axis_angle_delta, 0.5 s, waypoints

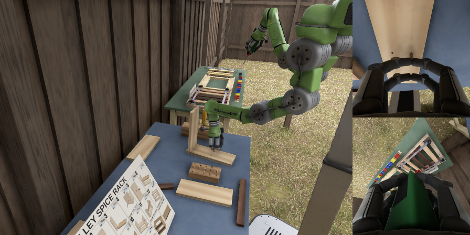R 591 -433 518, 44 -19 -88, 33 94 -4, 18, tips 19 -16 145, 18 18 145, -18 18 145, -18 -18 145. L 443 119 41, -20 -6 -98, 29 -96 0, 0, tips 18 6 131, 18 -6 131, -18 -7 131, -18 7 131. Base. Camera -143 1146 790, 60 -67 -43, -74 -67 3

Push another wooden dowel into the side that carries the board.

right position: 0.0 0.0 0.1; rotation: 0.08 0.99 0.06 0.1; gripper: 0.3; thumb: -0.2 2.8 -1.6; index: 0.1 -4.2 -2.7; middle: 0.1 -4.2 -2.7; ring: 0.1 4.1 -2.5
left position: -0.2 0.1 -0.9; rotation: 0.84 -0.54 0.06 0.1; thumb: 0.0 -2.2 -2.0; index: 0.0 3.3 -3.2; middle: 0.0 3.2 -3.1; ring: 0.0 -3.2 -3.1
base: 0.0 0.0 0.0
